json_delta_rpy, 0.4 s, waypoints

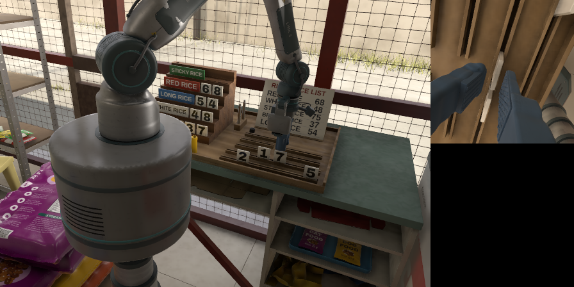R 394 -321 82, 0 0 -100, -100 -1 0, 20. Base. Camera -620 -513 594, 82 35 -45, 41 -91 5

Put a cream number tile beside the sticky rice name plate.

{"arm": {"position": {"x": 4.2, "y": 0.2, "z": -39.1}}, "base": {"forward": 0.1, "left": 0.1, "turn_left": 0.0}}
